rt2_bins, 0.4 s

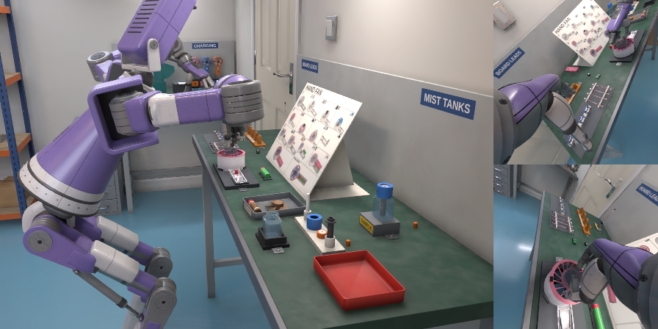R 392 17 73, -1 0 -100, 51 86 -1, 12, tips 17 27 106, 18 65 108, 7 43 74, -10 40 66. L 339 401 187, 0 0 -100, -82 57 0, 96, tips 15 12 123, 21 -106 124, 4 -106 125, -13 -107 122. Base. Camera 116 -1382 480, 22 93 -31, 97 -23 -1

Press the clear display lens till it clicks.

0 128 128 119 128 128 128 225 128 128 128 128 128 128 128 128 128 128 128 128 128 128 128 128 128 128 0 128 128 128 128 128 128 128 128 128 128 128 128 128 128 128
